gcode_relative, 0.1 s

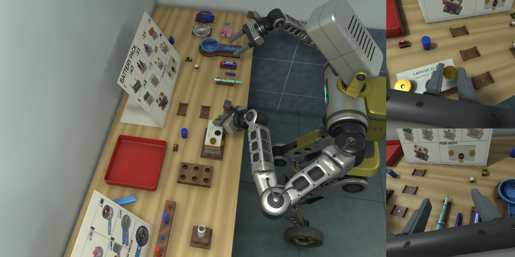R 458 -300 171, 76 31 -57, 38 -93 0, 72. L 476 69 127, 64 -36 -68, -50 -87 -1, 24. Base. Camera 428 860 1224, 10 -55 -83, -99 -17 -1

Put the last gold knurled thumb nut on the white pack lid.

T2 G91 G1 X1.9 Y-4.6 Z-1.1 A0.0 B0.0 C0.0 S14.4
